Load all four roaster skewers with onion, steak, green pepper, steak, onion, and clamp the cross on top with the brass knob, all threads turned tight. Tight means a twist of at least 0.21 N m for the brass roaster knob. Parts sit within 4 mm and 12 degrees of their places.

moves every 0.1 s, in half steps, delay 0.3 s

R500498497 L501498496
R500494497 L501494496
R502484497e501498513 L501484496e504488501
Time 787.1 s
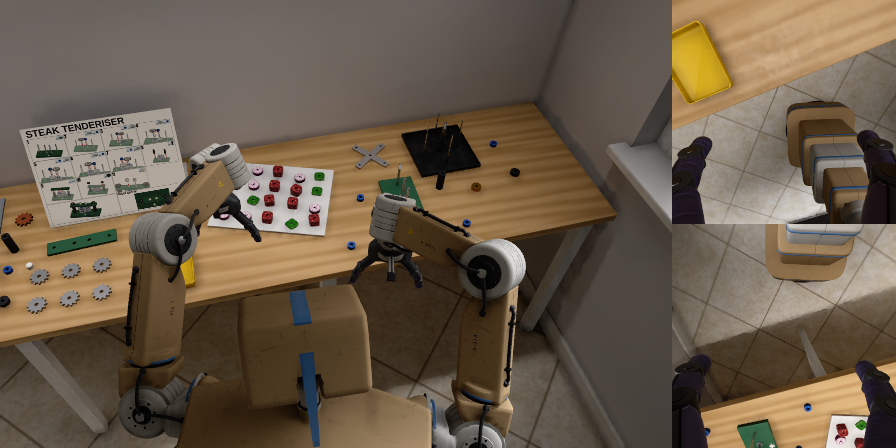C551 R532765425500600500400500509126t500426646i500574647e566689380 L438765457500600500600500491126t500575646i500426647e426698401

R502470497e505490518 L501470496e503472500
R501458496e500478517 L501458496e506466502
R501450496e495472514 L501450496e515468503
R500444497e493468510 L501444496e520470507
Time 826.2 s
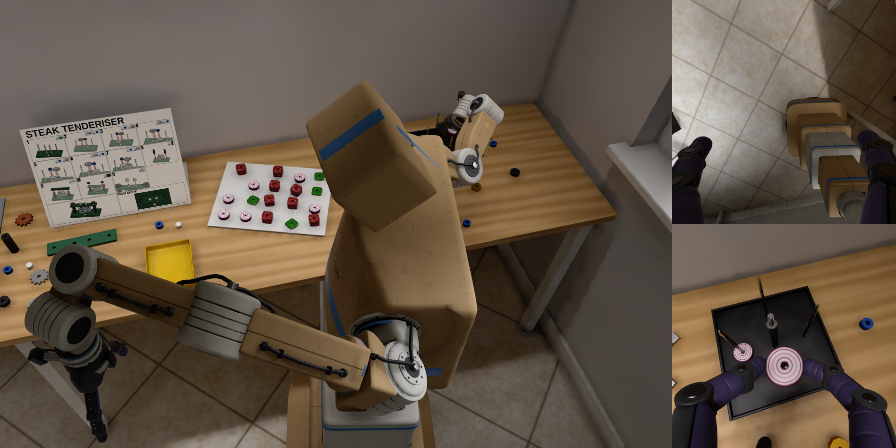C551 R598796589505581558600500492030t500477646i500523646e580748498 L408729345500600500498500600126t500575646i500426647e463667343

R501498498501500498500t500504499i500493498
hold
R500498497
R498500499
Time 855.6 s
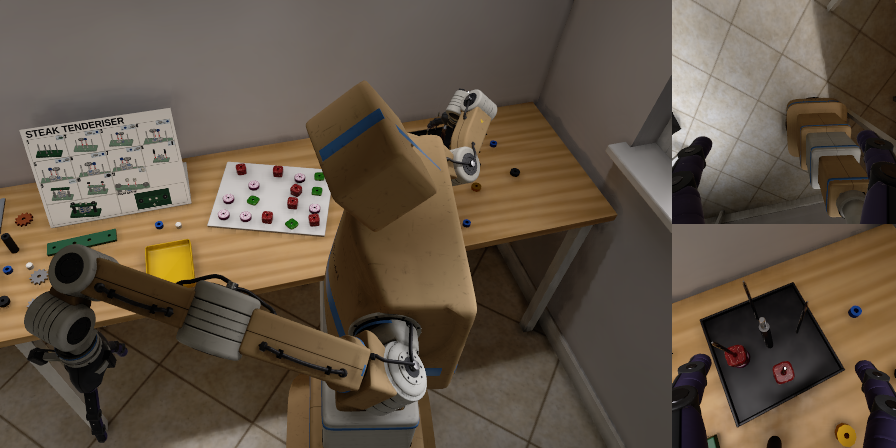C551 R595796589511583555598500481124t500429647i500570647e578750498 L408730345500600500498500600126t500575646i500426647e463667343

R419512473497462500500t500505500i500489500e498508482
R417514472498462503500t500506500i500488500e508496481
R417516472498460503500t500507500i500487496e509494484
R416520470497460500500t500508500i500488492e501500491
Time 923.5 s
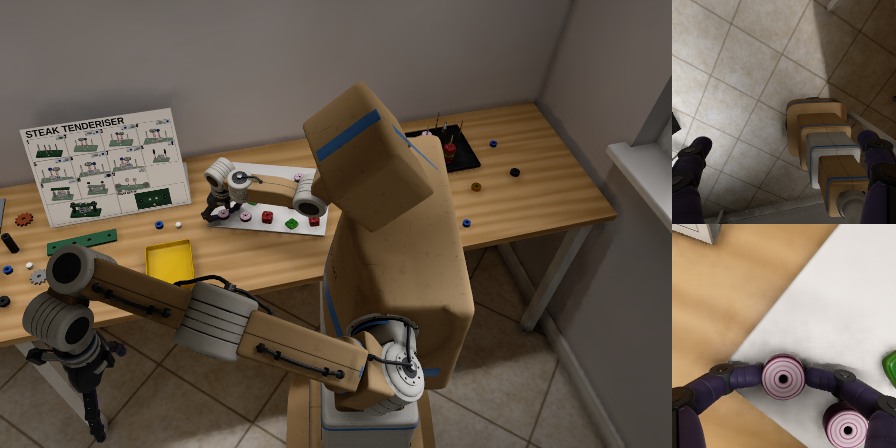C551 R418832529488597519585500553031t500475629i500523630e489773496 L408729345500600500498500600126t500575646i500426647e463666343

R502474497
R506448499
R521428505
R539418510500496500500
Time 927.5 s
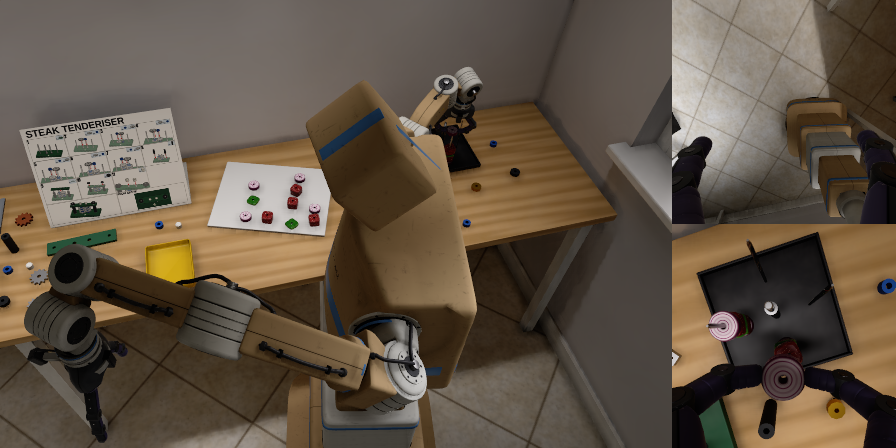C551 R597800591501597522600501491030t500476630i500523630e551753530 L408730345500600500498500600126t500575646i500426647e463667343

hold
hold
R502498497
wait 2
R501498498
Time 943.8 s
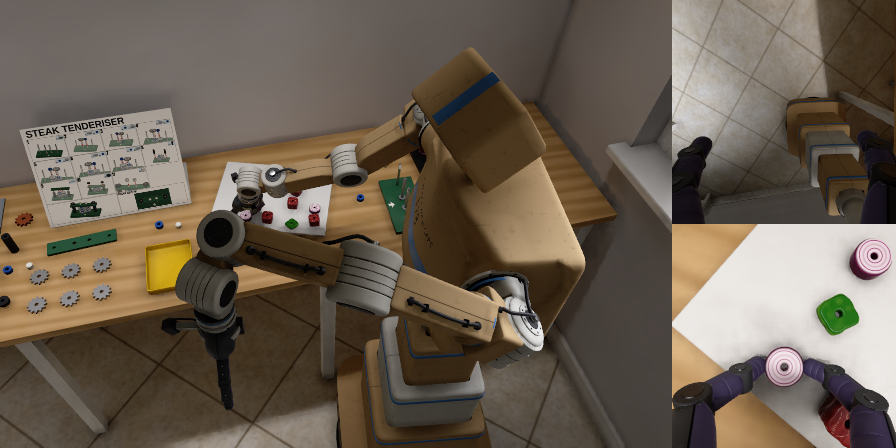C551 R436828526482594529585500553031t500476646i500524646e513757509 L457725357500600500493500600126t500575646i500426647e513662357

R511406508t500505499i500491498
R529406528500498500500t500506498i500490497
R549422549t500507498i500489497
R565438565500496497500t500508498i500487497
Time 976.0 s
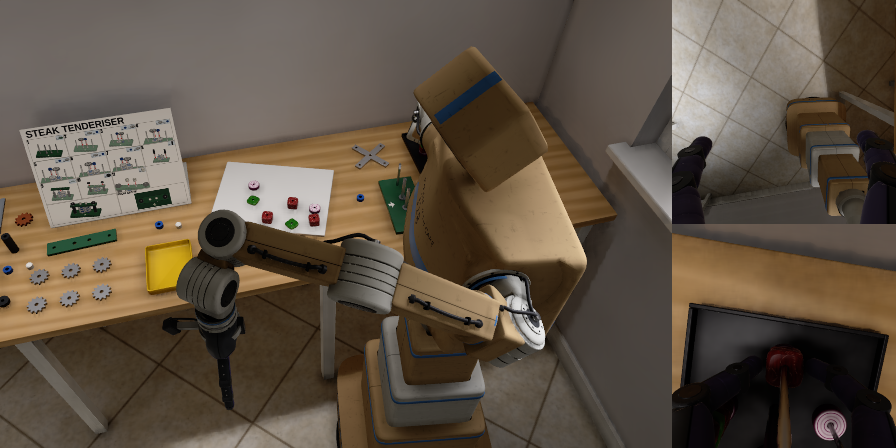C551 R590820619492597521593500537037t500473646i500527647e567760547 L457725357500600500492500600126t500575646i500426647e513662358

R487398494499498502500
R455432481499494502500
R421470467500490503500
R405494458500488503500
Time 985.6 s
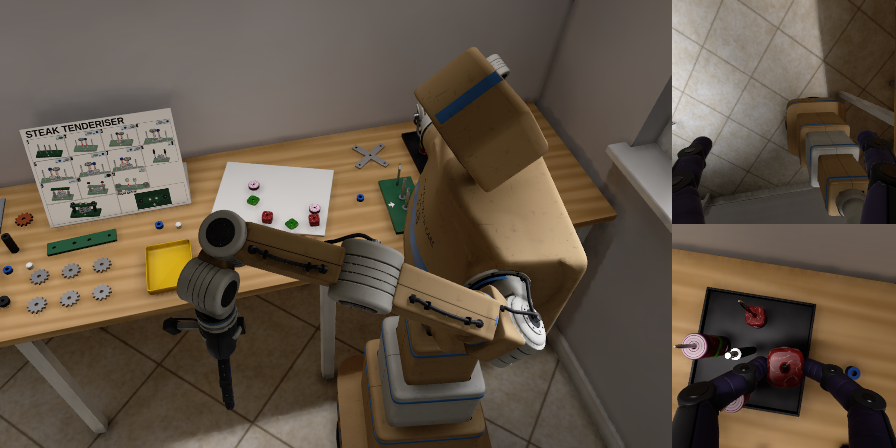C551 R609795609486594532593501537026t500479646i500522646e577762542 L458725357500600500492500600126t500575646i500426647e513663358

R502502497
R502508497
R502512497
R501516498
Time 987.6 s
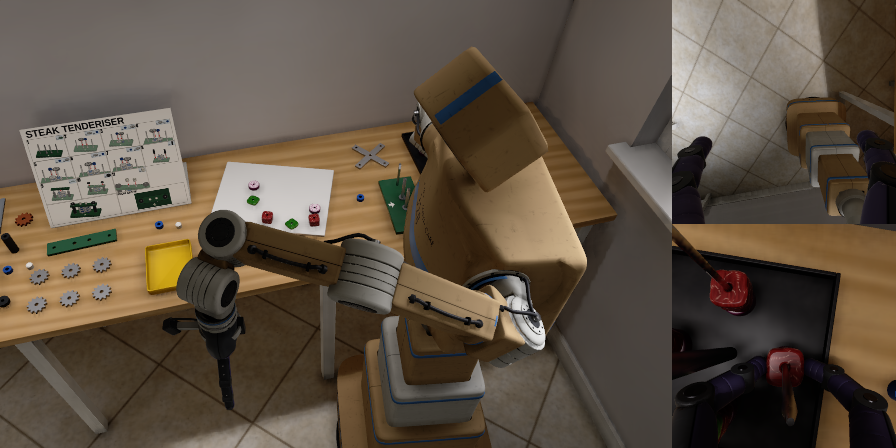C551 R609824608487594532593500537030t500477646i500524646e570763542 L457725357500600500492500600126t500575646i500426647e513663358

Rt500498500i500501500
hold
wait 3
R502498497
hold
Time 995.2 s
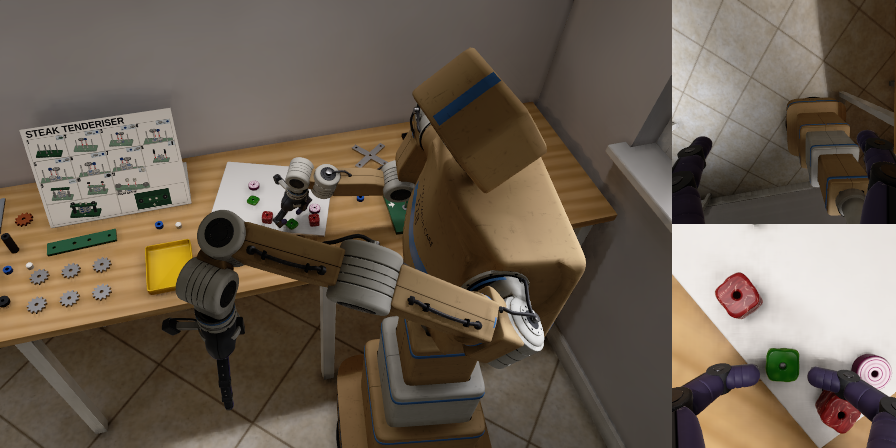C551 R470826521485598516572500569038t500472630i500527631e547775512 L457725357500600500493500600126t500575646i500426647e513662358

hold
hold
Rt500505500i500495500
hold
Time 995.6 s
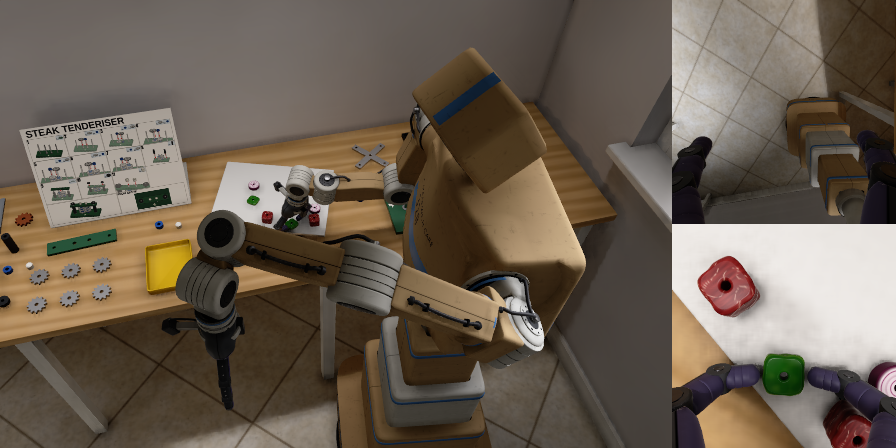C551 R470832521485597516572500570037t500473630i500526630e547775510 L457725357500600500493500600126t500575646i500426647e513662358

hold
Rt500499500i500499500
Rt500501499i500495498
Rt500503498i500492497
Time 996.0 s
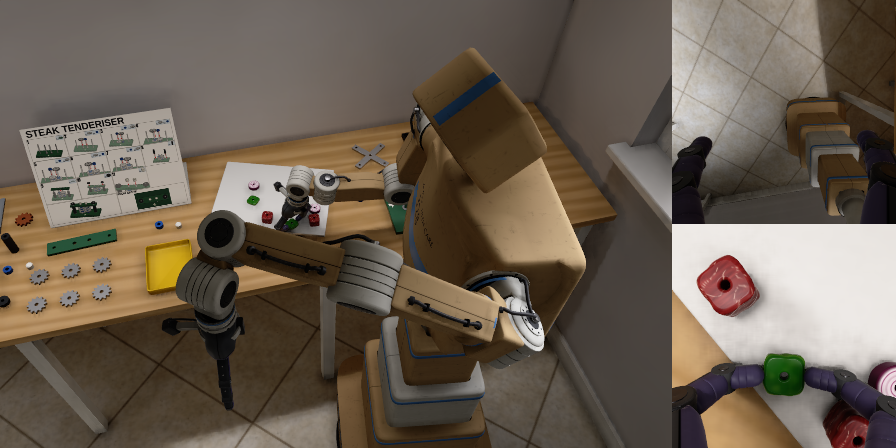C551 R471832521485597516572500570030t500476630i500523630e547775510 L457725357500600500493500600126t500575646i500426647e513662358

Rt500504498i500492497
Rt500506498i500491497
Rt500505499i500493498
Rt500503499i500496499
Rt500502500i500497500
R502494501i500497499
R502476501
R502452501
R509428511500498503500
R521420527t500503498i500495498
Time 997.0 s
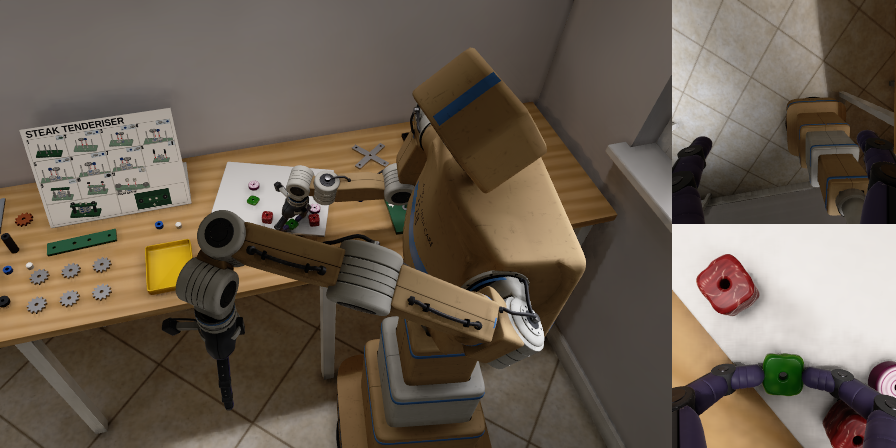C551 R471832521485598516572500570030t500476630i500522630e547775510 L457725357500600500492500600126t500575646i500426647e513662358

R538430551500496500500t500504498i500494498e516500509
R553450571500494497500i500493497
R563466578t500505498i500492497
R566476580501502498500i500492497
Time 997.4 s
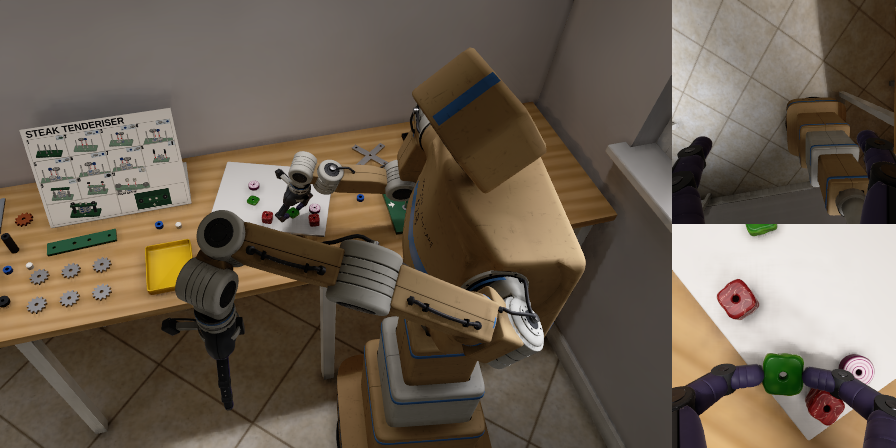C551 R473817525483597516571501571029t500476630i500522630e551775514 L457725357500600500493500600126t500575646i500426647e513662357

R569482583501506498500t500506498i500491497
R572486582501510498500
R573490578501514498500
R574492576501516498500t500506498i500491496
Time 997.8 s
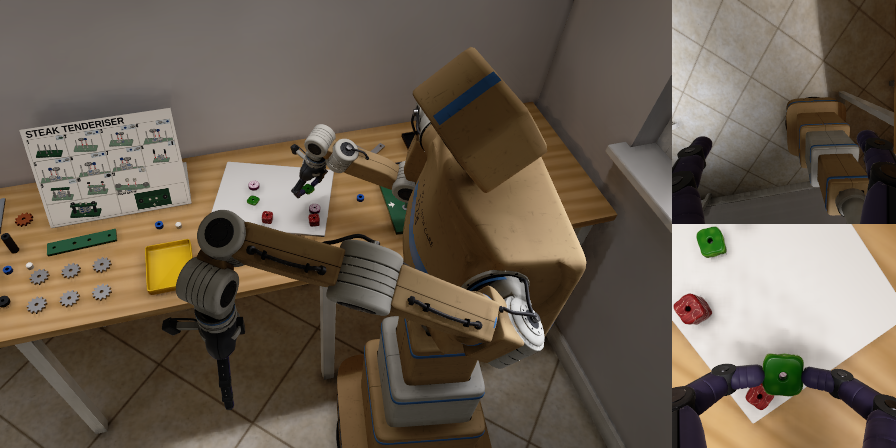C551 R487810542483597515570501571029t500476629i500522630e557776512 L457725357500600500492500600126t500575646i500426647e513662357

R575496577503520500500
R577496575503520500500
R581494576501520498500
R580494571501520498500
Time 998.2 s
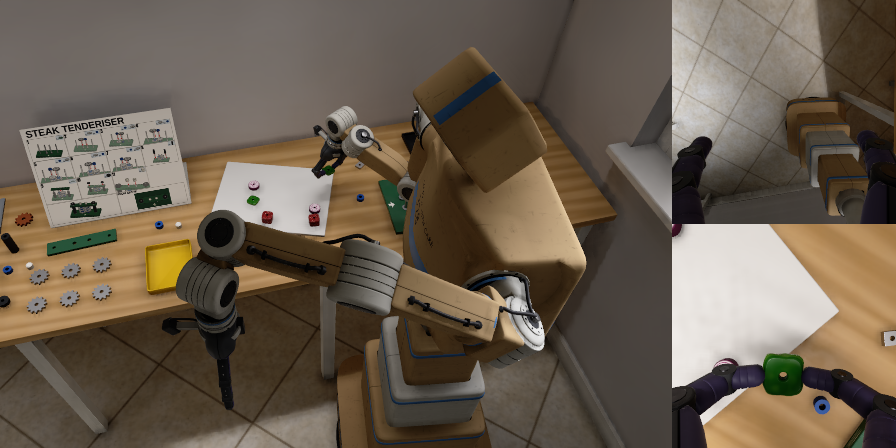C551 R502809559485597516577501564028t500477630i500522630e561776511 L457725357500600500492500600126t500575646i500426647e513662358

R581492569501520498500
R584488568501520498500
R583486566501518498500
R587484563501518498500
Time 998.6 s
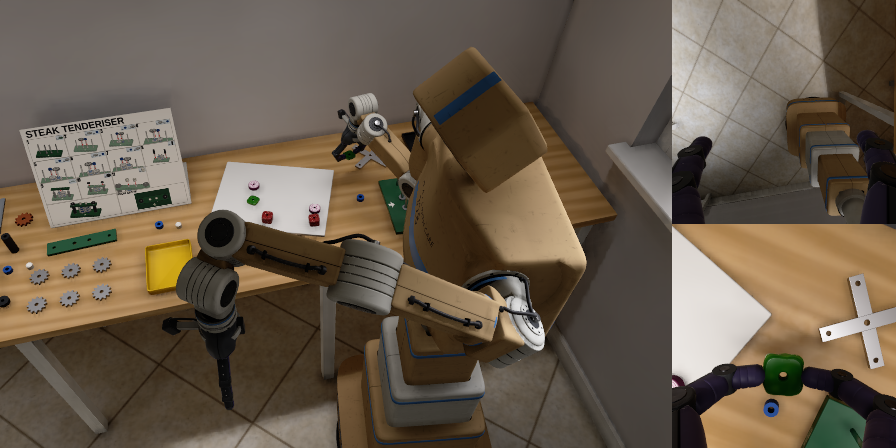C551 R519808575487597519585501552028t500477630i500522630e561776514 L457725357500600500493500600126t500575646i500426647e513662358

R587480561501516498500
R588478559501514498500
R592480557501514498500
R591482554501512498500
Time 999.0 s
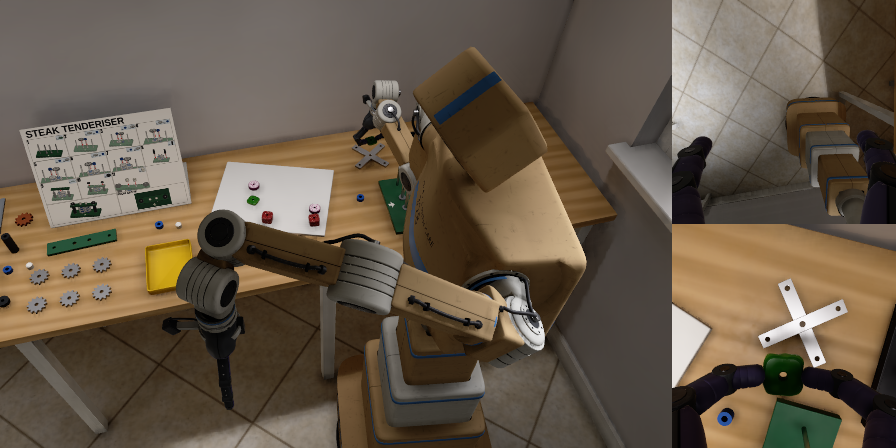C551 R537805589490598520591501540028t500477630i500522630e562774520 L457725357500600500493500600126t500575646i500426647e513662358

R593484553
R594486554501504498500
R597490553
R596492548502498497500
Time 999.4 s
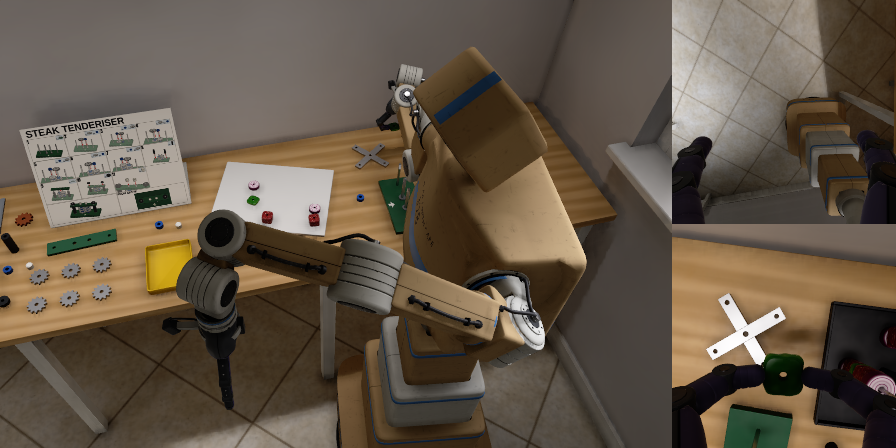C551 R556802602492597521595501532028t500477630i500522630e563771530 L457725357500600500492500600126t500575646i500426647e513662357

R594494544501496498500
R591496541501494498500
R574500534501494498500
R553500522501494498500
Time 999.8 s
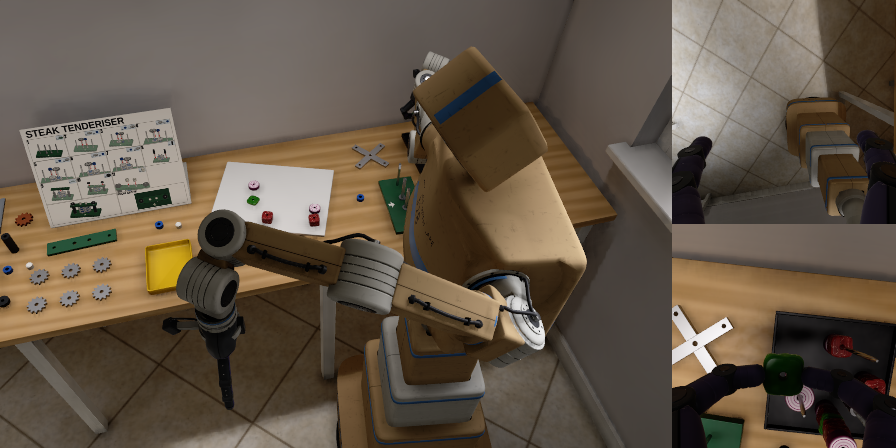C551 R576800613492597521595501533028t500477630i500522630e567764541 L457725357500600500493500600126t500575646i500426647e513662357

R529498511
Rt500505498i500492497
Rt500503499i500495498
R502498497501500498500i500496499
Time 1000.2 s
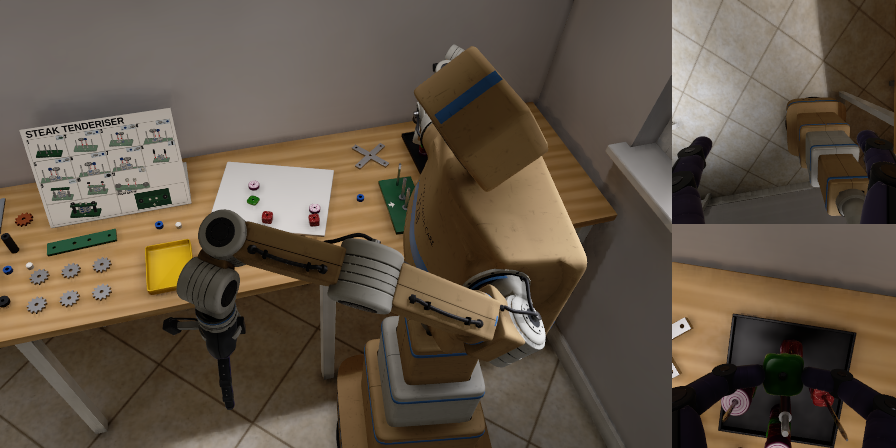C551 R589800620491597520593501537028t500477630i500522630e571759547 L458725357500600500492500600126t500575646i500426647e513662357

R503498500
R503498500t500503499
R504498498
R504502498
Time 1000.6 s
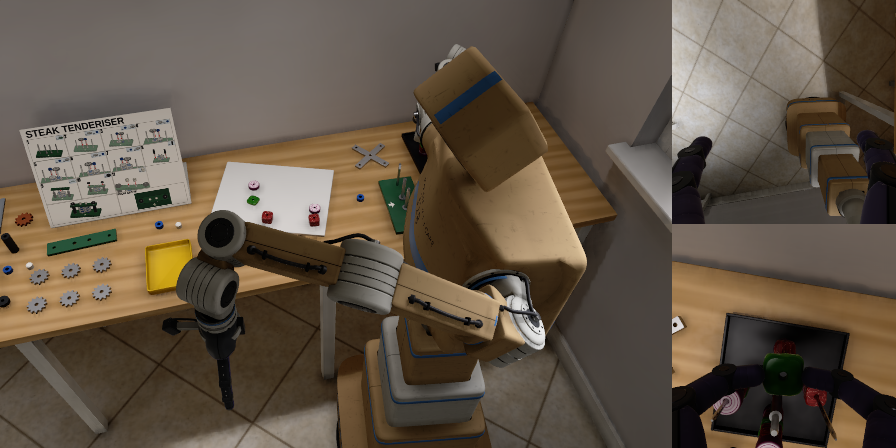C551 R590800620492597521593500537029t500476630i500522631e571759547 L457725357500600500492500600126t500575646i500426647e513662358

R504506498
R502512497
R502518497
R503524500
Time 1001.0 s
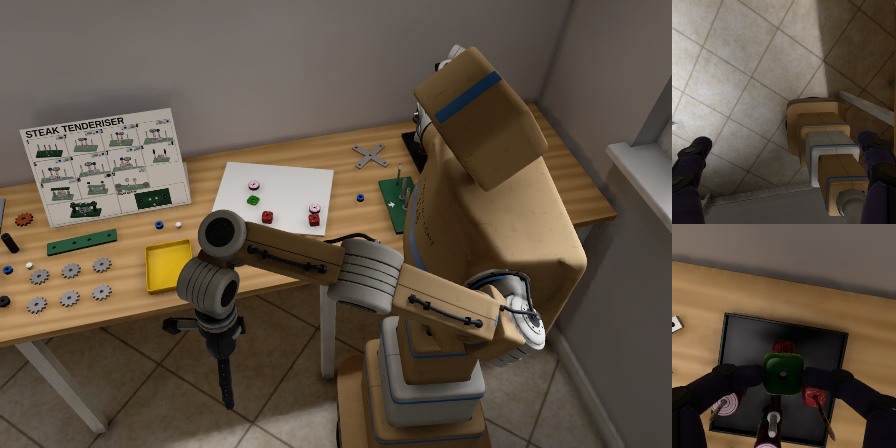C551 R590801620492597521593500537029t500476630i500522631e571759547 L457725357500600500493500600126t500575646i500426647e513662358

R501540498
R501554498
R502562497
R502560497i500494498
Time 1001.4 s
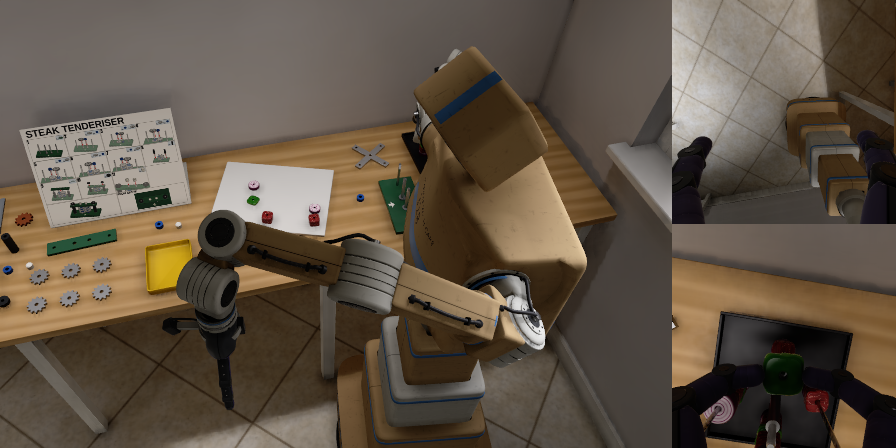C551 R590806620492597521593500537029t500476630i500522631e570760546 L457725357500600500492500600126t500575646i500426647e513662358

R501546498t500504498i500493497
R501530498t500503499i500494498
R501512498t500501500i500498500
R504502498t500499500i500501500
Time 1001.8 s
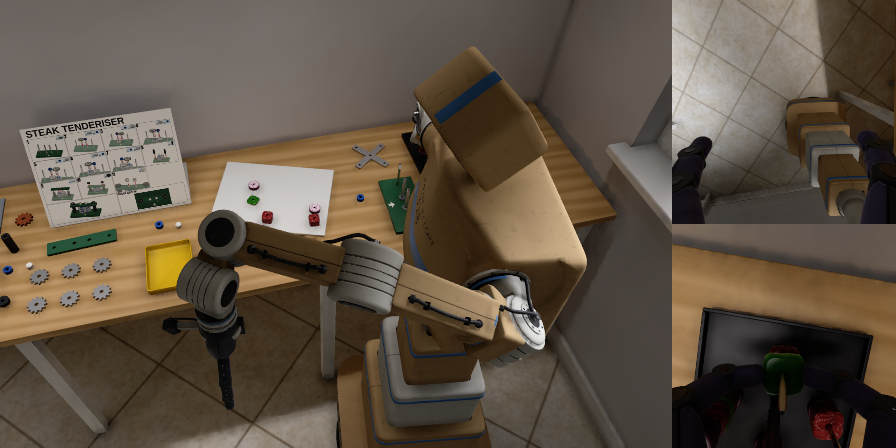C551 R590820620491598520593500537029t500476630i500522631e569760546 L457725357500600500492500600126t500575646i500426647e513662358

Rt500497500i500504500
Rt500496500i500504500
R501498498
Rt500499500i500502500
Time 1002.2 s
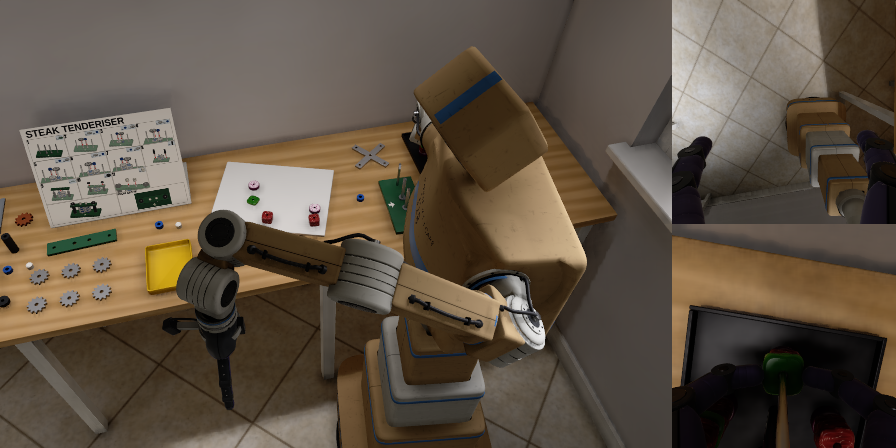C551 R591823620492597521593500537031t500475630i500523631e569760546 L457725357500600500492500600126t500575646i500426647e513662357

hold
hold
hold
R501472498
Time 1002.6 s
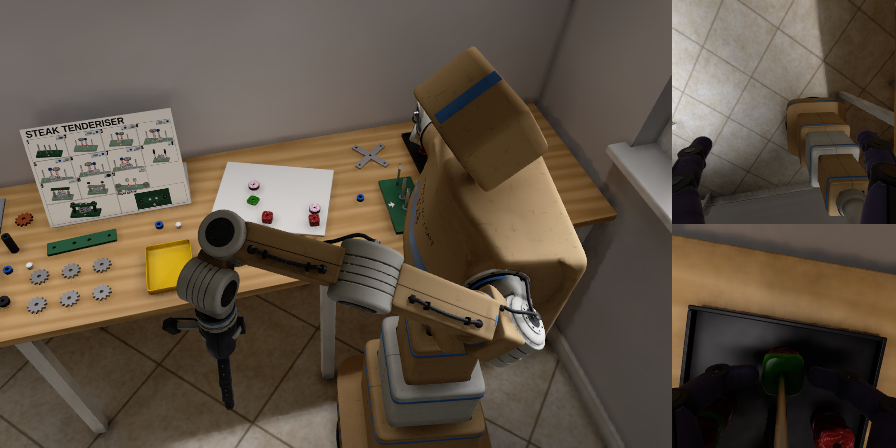C551 R590823620492597521593500537038t500472630i500527631e569760546 L457725357500600500493500600126t500575646i500426647e513662358

R501446498
R501420498
R498406496
R480408491
R456420486
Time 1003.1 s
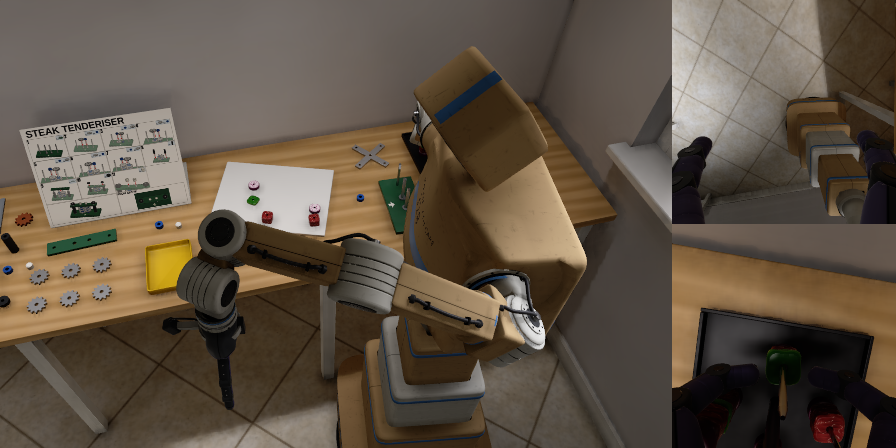C551 R590816620492597521593500537038t500472630i500527631e569760546 L457725357500600500492500600126t500575646i500426647e513662358

R427456478500500503500
R405488472500498503500
R396500467500494503500
R394500463500492503500e461526461
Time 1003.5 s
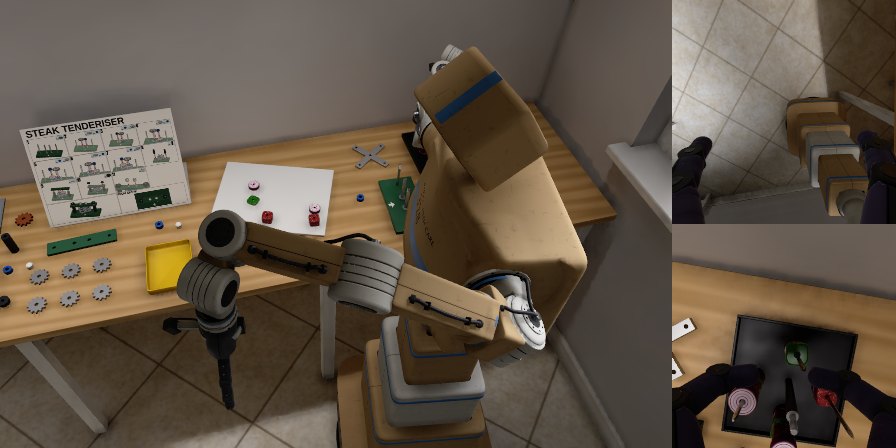C551 R583798618492597522593499537038t500472630i500527631e569761545 L458725357500600500492500600126t500575646i500426647e513662358

R397500462502492504500
R398500461502490504500
R396500457502486504500
R398498458500486503500
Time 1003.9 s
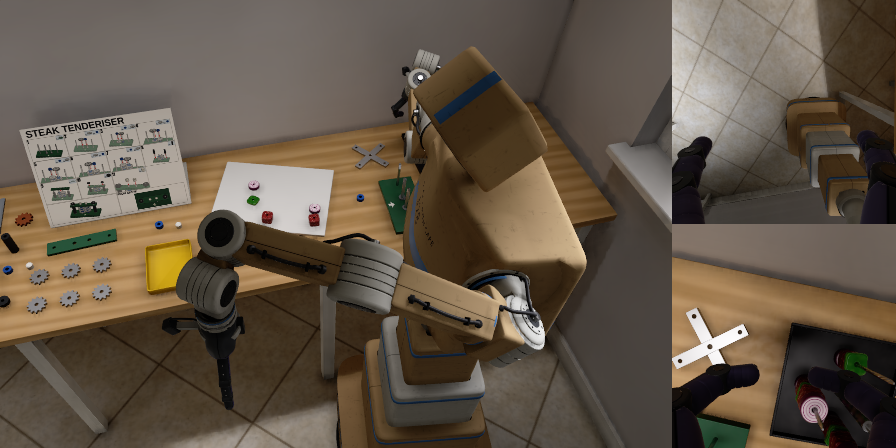C551 R558798610490597523591499541038t500472630i500527631e561768535 L457725357500600500493500600126t500575646i500426647e513662357

R401498457500486503500
R399498456502484504500
R400496455502484504500
R403496454500484503500
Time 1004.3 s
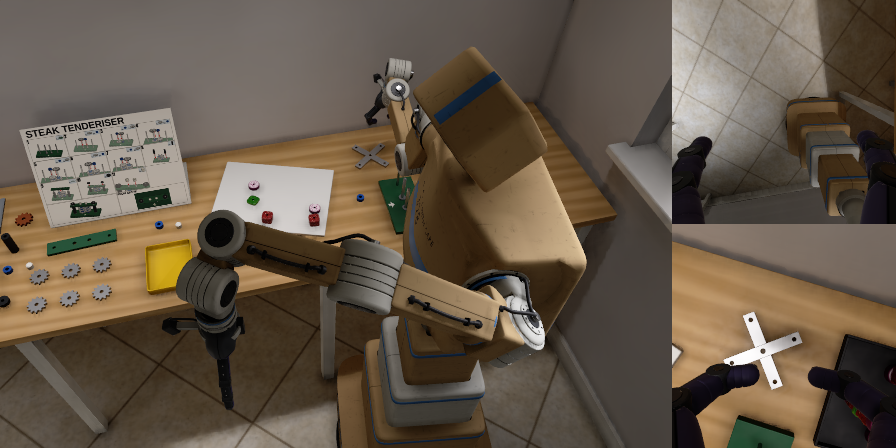C551 R538799602488597523587499549038t500472630i500527631e558770530 L457725357500600500492500600126t500575646i500426647e513662357

R401496450500482503500
R403498450502482504500
R403498447502482504500
R404496445502482504500
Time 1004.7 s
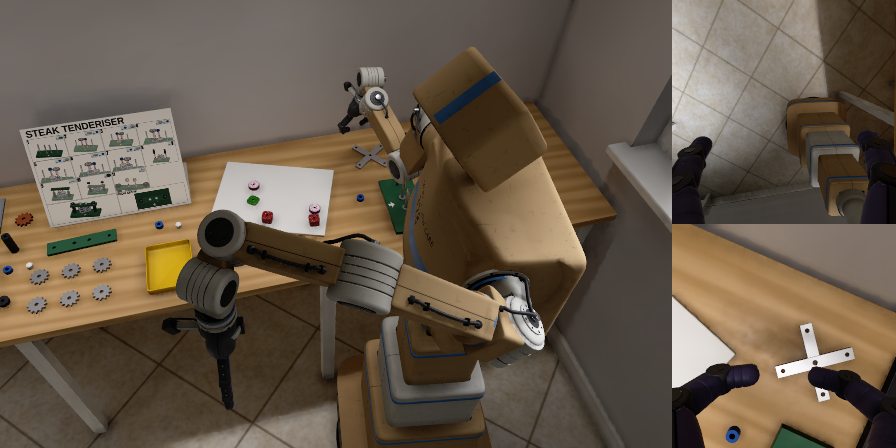C551 R513799591484596523580499560038t500472630i500527631e552772525 L457725357500600500493500600126t500575646i500426647e513662357

R409496446500482503500
R407498445500480503500
R408498443502480504500
R409500441501482506500
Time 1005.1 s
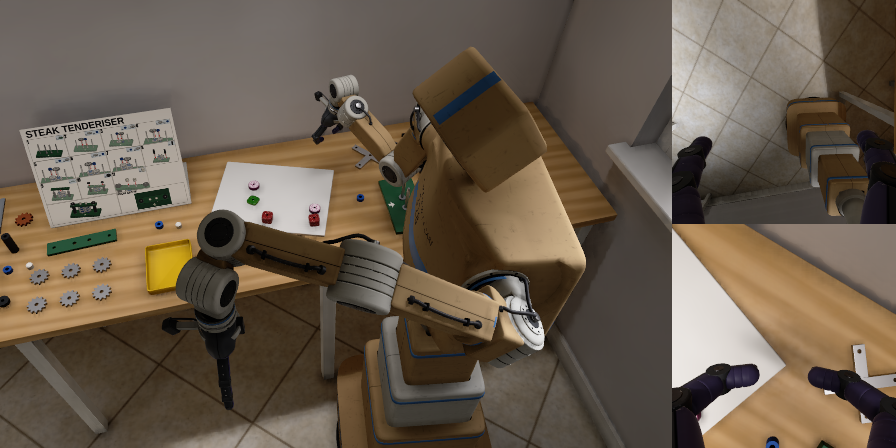C551 R492799580480596522571499570038t500472630i500527631e547771524 L457725357500600500493500600126t500575646i500426647e513662357

R410502440499482504500
R410508440500482503500
R412514441502482504500
R413520439502484504500
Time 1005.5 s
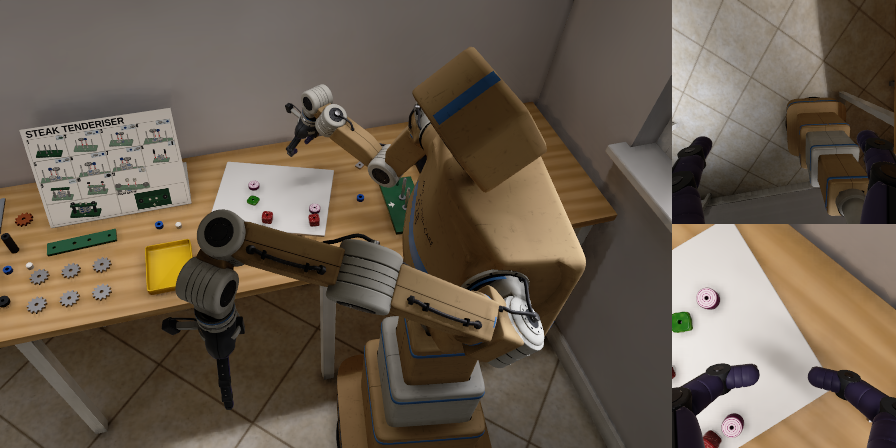C551 R471800567476595519561500579038t500472630i500527631e538769521 L457725357500600500493500600126t500575646i500426647e513662357

R419530438499486504500
R425540440499486504500
R432554443502488504500
R444562454502492504500
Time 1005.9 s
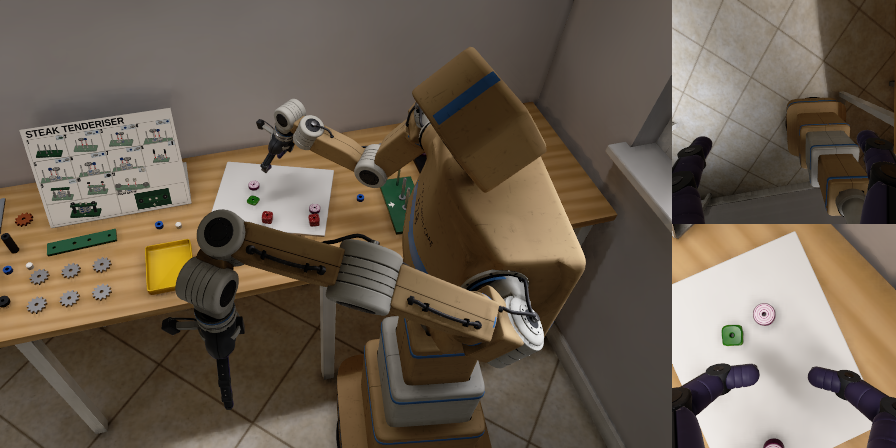C551 R452805554472595517551500586038t500472630i500527631e528766517 L457725357500600500493500600126t500575646i500426647e513662357

R466560469
R487550484500498503500
R499528494500498503500
R502508497
